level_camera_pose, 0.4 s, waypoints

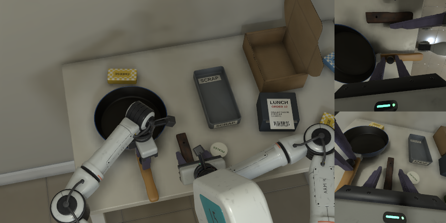R 81 1422 741, -19 67 72, 97 0 26, 62. L -64 1419 719, 0 100 0, 39 0 -92, 37. Camera 1481, 1 85 53, 100 -1 0
R520855435481567572597500526062 L484855430500600500539500408037

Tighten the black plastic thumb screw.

R520856435 L484855430500600500539500408000
